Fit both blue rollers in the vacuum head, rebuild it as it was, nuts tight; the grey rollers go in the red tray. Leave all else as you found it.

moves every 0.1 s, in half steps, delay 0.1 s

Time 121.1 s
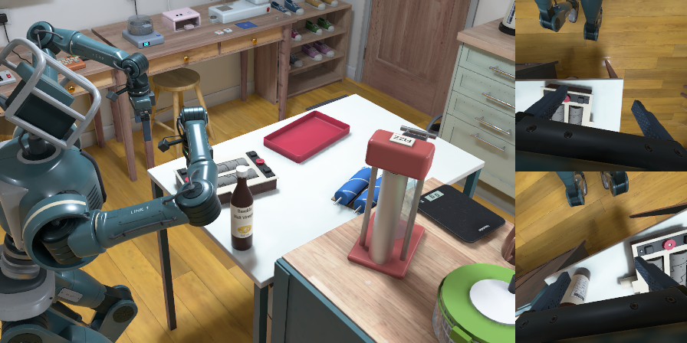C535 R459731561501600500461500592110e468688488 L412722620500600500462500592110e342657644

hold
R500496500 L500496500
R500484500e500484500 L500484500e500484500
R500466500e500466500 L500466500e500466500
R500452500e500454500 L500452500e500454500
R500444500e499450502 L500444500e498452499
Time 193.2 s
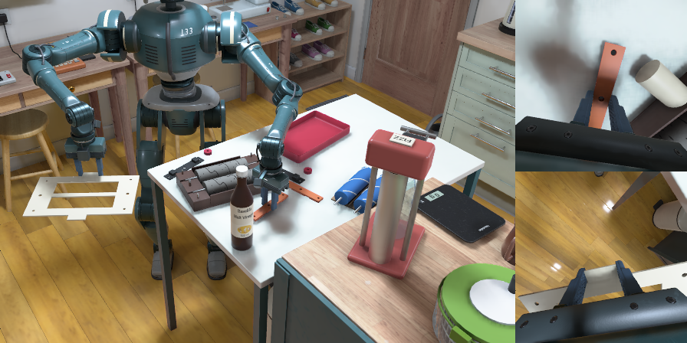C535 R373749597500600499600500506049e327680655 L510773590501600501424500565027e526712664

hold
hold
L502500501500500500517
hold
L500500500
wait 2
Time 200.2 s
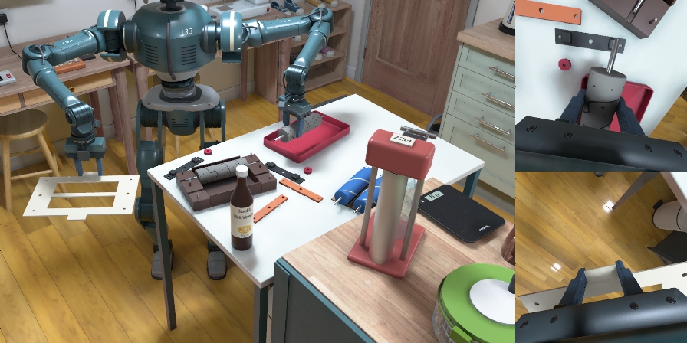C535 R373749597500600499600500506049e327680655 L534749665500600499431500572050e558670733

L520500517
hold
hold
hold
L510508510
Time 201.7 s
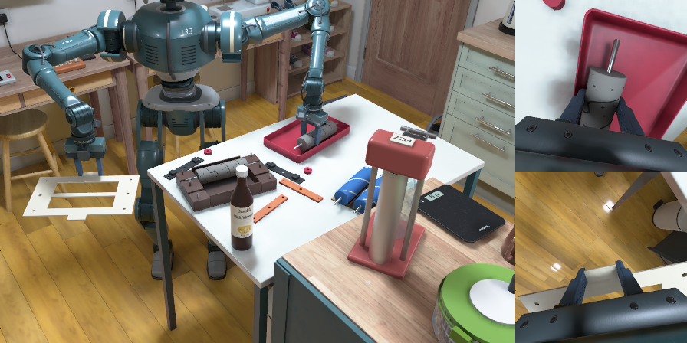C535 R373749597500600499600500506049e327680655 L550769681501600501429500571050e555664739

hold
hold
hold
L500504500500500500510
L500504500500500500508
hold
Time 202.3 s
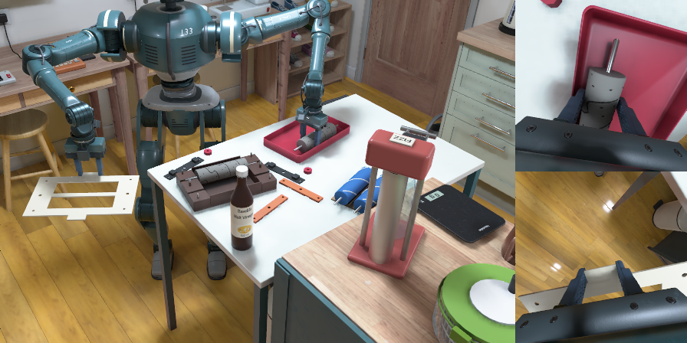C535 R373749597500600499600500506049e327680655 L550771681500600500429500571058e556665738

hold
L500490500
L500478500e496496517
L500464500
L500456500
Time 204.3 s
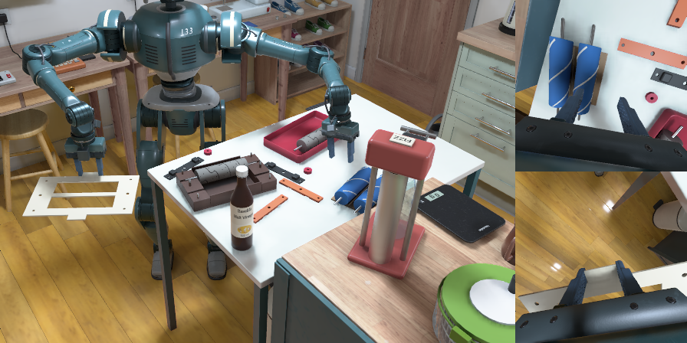C535 R373749597500600498600500506049e327679655 L570747616513599490423516561058e556695700

L519524445496498492500
L510520475
L506510492
hold
hold
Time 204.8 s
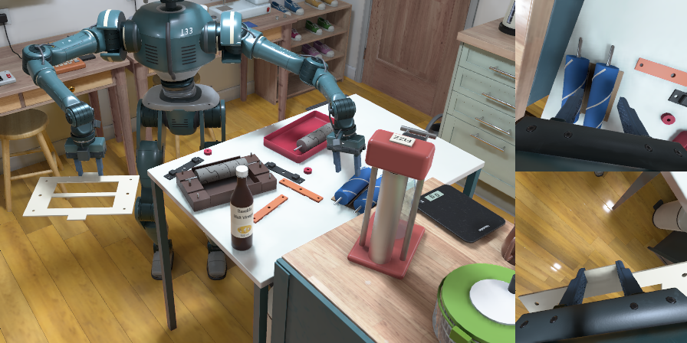C535 R373749597500600499600500506049e327679655 L573751606517598489422520560058e550700686

hold
L502514501
L503528502
L504544501499502502500
L506550499
L508554499
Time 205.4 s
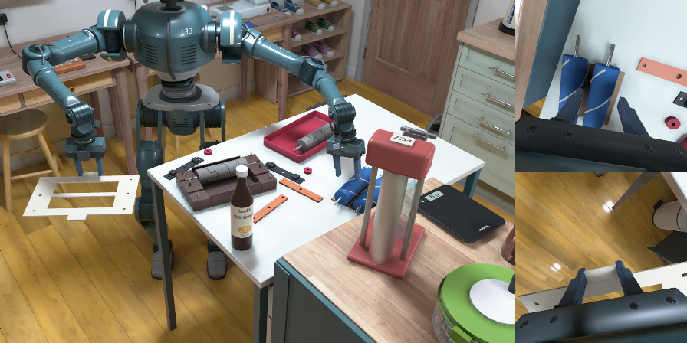C535 R373749597500600499600500506049e327680655 L573756606516598488423520560058e549701686

L508552496
L509546494
L506534495
L504518498
hold
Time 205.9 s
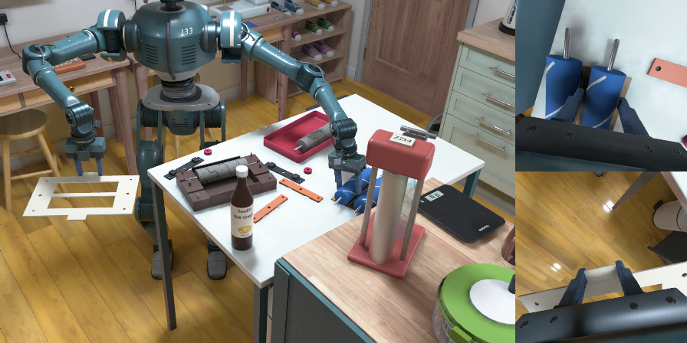C535 R373749597500600499600500506049e327679655 L575769605516598488423520560058e547706684

hold
L500500500500500500492
hold
L500502500500500500492
hold
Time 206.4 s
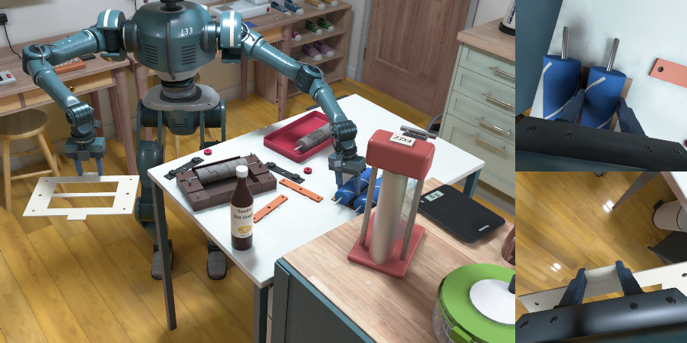C535 R373749597500600499600500506049e327679655 L575770605516598488423520560051e546706683

L500500500500500500492
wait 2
L500488500
L500472500
L500458500
L497450500
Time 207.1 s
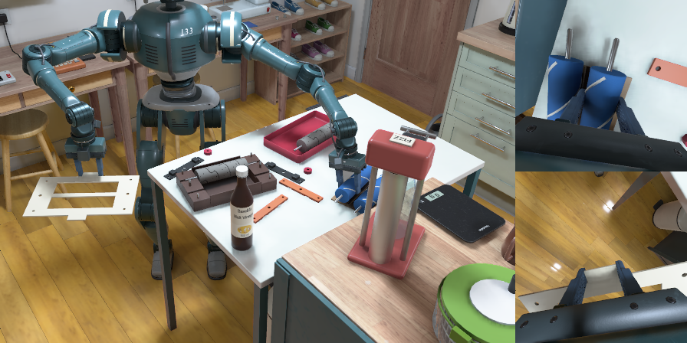C535 R373749597500600499600500506049e327680655 L575766605516598488423520560051e547705684

L490440500
L474434502502504501500
L442444503503508502500
L409464504506512502500
L387484504508514503500
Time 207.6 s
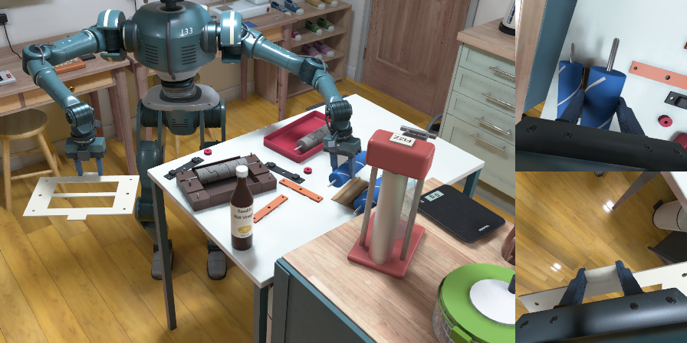C535 R373749597500600499600500506049e327679655 L567752605515598488425519563051e550700686

L378496502508516503500
L376500503507516505500
L374502504507516505500
L377502504508516506500
L378502502508516506500
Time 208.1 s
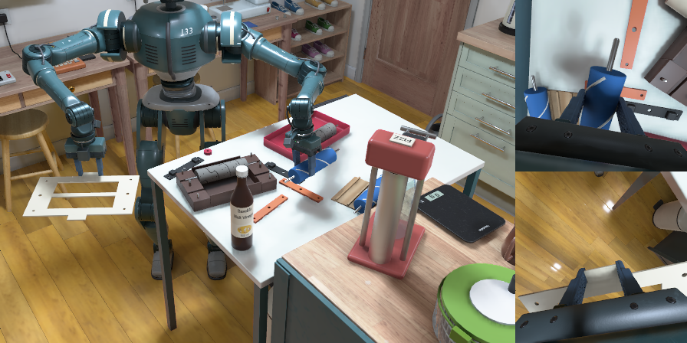C535 R373749597500600499600500506049e327679655 L535751606511599492434513574051e548702684

L376500503507516505500
L380500503505514503500
L377500504505516506500
L378500502505516506500
L378500502505516506500
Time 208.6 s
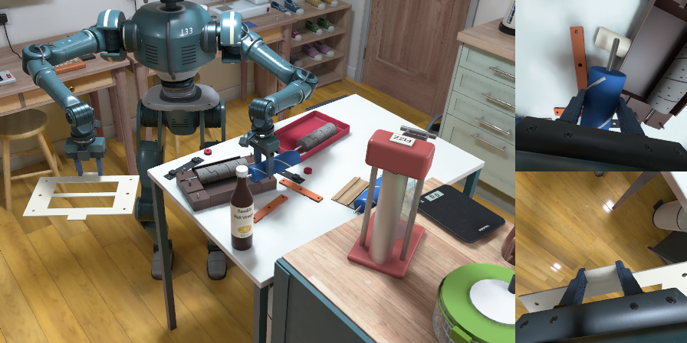C535 R373749597500600499600500506049e327679655 L503751607505600496445506583051e540707674

L378500502505516503500
L384502504505514503500
L394506504504512505500
L427514502502510504500
L460518501
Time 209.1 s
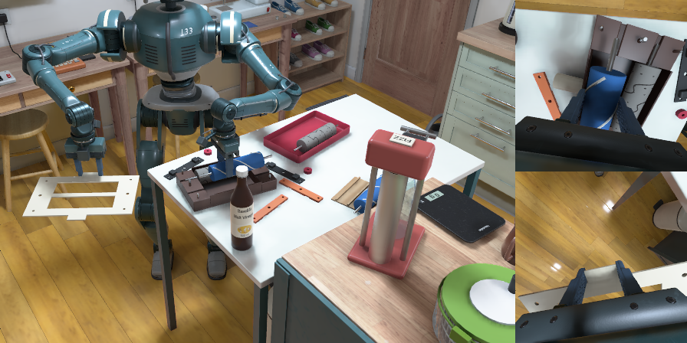C535 R373749597500600499600500506049e327679655 L473752608501600500456501590051e526711663

L486512500502502501500
hold
L500500500
hold
hold
L502510501
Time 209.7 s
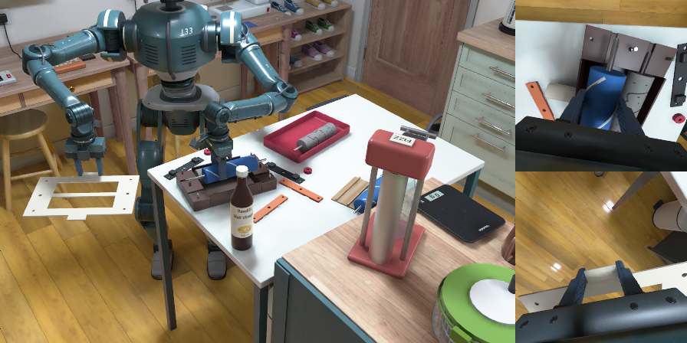C535 R373749597500600499600500506049e327679655 L470754608500600500457500590051e522712661

L502524501
L502534501
L501534498498500499500
L500534500
L500534500
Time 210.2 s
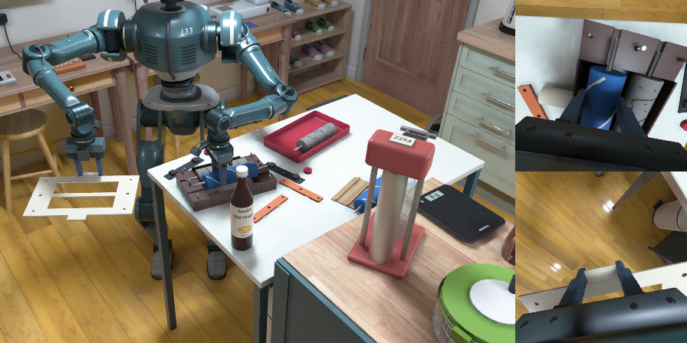C535 R373749597500600499600500506049e327679655 L471761608501600500457500590051e522714662

L500532500
L500528500
L500516500
hold
hold
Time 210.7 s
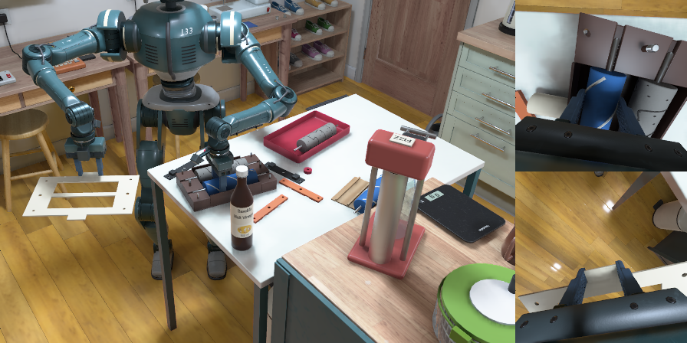C535 R373749597500600498600500506049e327679655 L470768608500600499458501591051e522717663

L502504501501500498510
L502504501501500498508
hold
hold
L500496500
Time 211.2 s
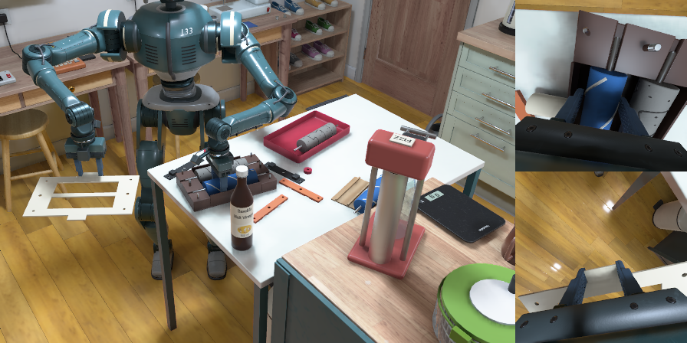C535 R373749597500600499600500506049e327680655 L470768608501600500458501591059e522717663

L500486500
L500474500
L500462500
L500454500
L499442504
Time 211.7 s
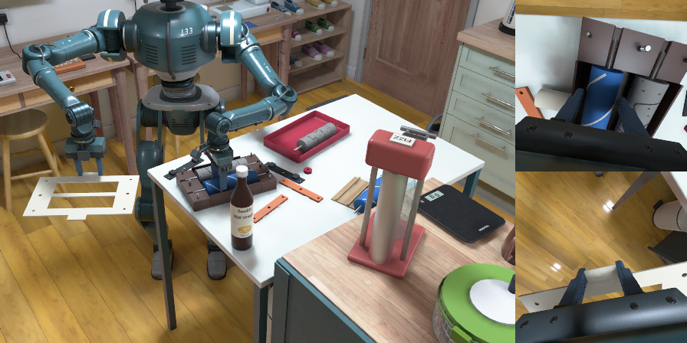C535 R373749597500600499600500506049e327679655 L470762608501600500457501591059e522715662

L497432508
L488430524e510468493
L479438544e517456493
L468468566e522464501
L462496574e521472505
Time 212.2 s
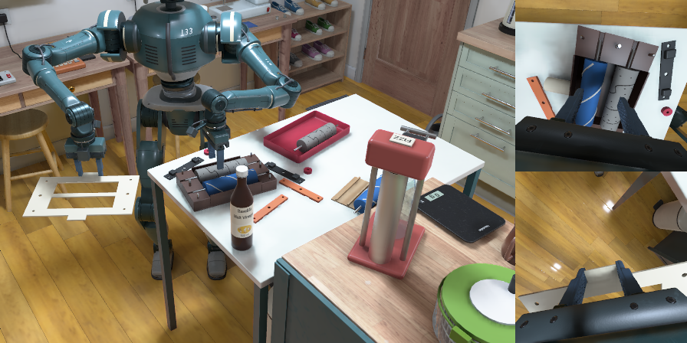C535 R373749597500600499600500506049e327680655 L467746614501600499457501590059e525707661

L474518555e511490505
L486524530502498501500
L496520509
L499508502502500501500
hold
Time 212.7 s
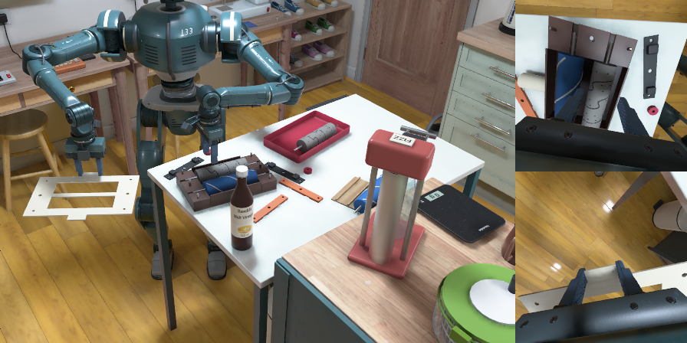C535 R373749597500600499600500506049e327680655 L463749624501600500457501590059e528705662

hold
L500512500
L498528499
L498542499
L498550499501502498500
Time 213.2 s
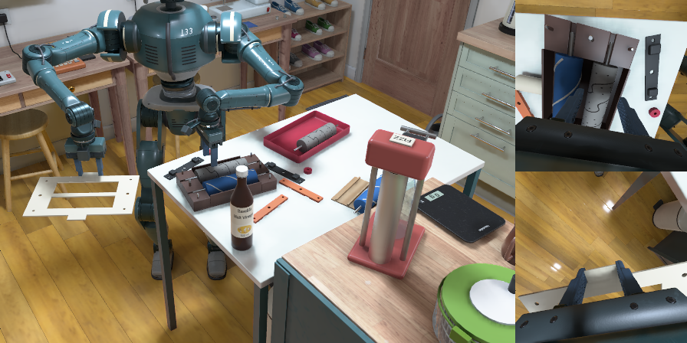C535 R373749597500600499600500506049e327680655 L462753624501600500457500590059e527706662

L498554499
L500552500
L500546500
L500534500
L500518500
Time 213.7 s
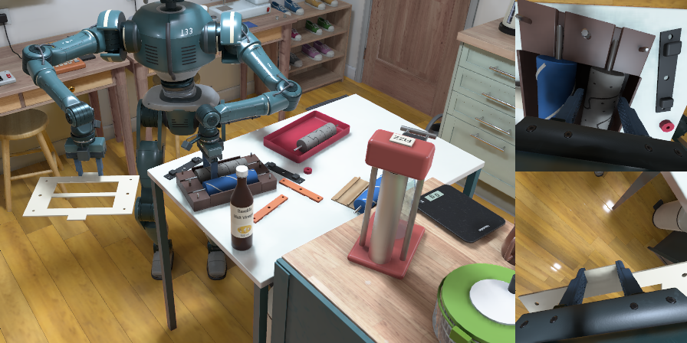C535 R373749597500600499600500506049e327680655 L462766624501600501458500591059e526711663

hold
hold
L500500500500500500492
hold
hold
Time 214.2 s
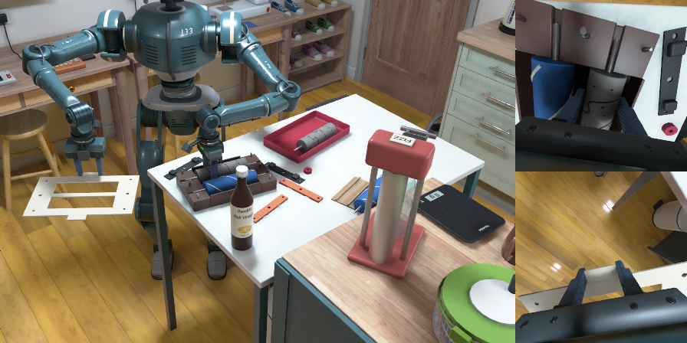C535 R373749597500600499600500506049e327680655 L462768624501600501458500591052e526712664

L500502500500500500492
hold
L500502500500500500492
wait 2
L500488500
L500472500
L500456500
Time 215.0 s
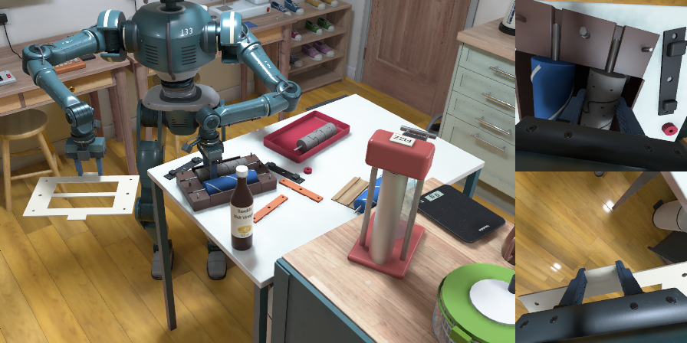C535 R373749597500600499600500506049e327680655 L462767624501600501458500591051e526712664

L499450502
L503444502500496500500
L510446507500490500500
L534454521500470500500
L558468539501448498500
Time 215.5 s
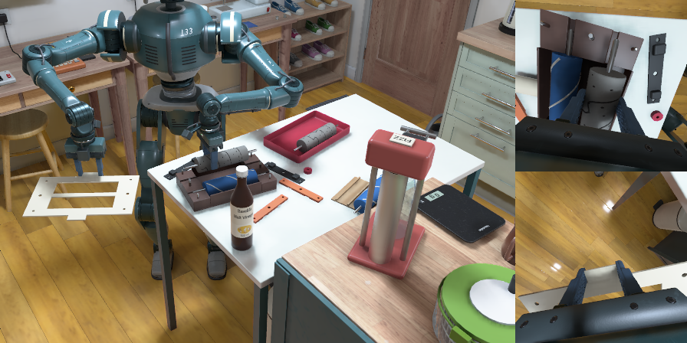C535 R373749597500600499600500506049e327680655 L463754625501600500455500589051e528707663

L577482550500432500500
L583494556501426498500
L586498558501422498500
L586500558501420498500
L586500556500422500500
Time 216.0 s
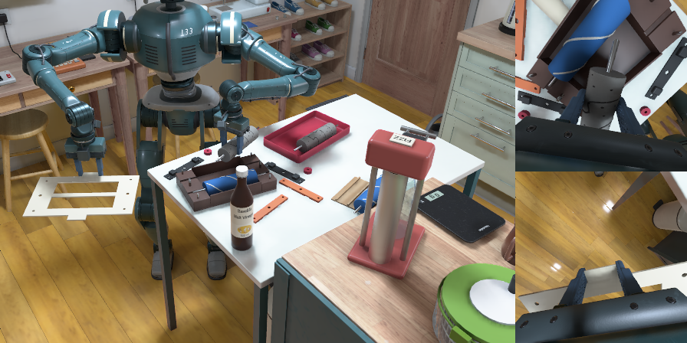C535 R373749597500600499600500506049e327680655 L482750637501600500412501548051e544704679

L586500556501422498500
L586498558503422500500
L584498562502422501500
L579498561500422500500
L580500564501422498500
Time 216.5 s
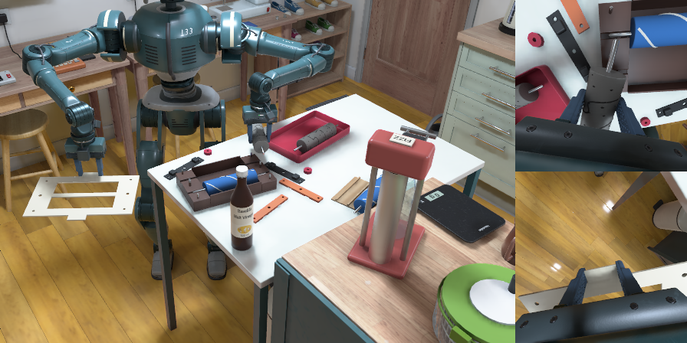C535 R373749597500600499600500506049e327680655 L505750652500600501402500479051e558692706

L578500567501422498500
L576498569501422498500
L572498571500422500500e480428601
L570498574500422500500e471434600
L569498576500422500500
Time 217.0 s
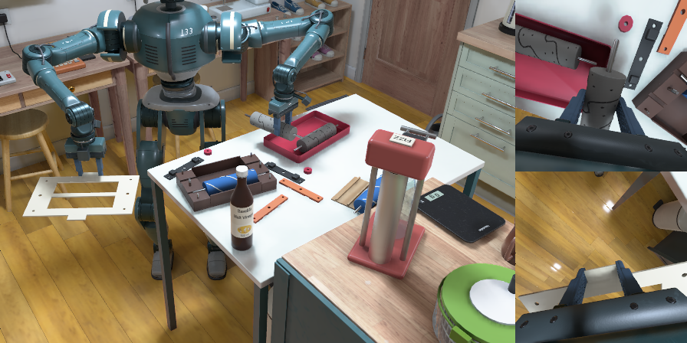C535 R373749597500600499600500506049e327680655 L526750670501600501441501420051e558672734

L568498577500422500500
L567500579500422500500
L567500579500422500500
L568498580501422498500e451468563
L565498578500424500500e454478558
